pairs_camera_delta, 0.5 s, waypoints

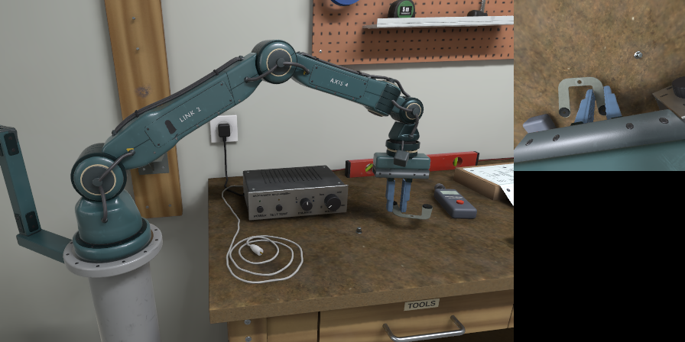R 320 80 825, 1 96 28, -99 -3 15, 18. Camera 1271, -3 -94 -34

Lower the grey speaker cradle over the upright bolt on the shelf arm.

position x=-51 y=-89 z=-21 rotation rx=+0.1 ry=-22.5 rz=-7.2 grip=-7
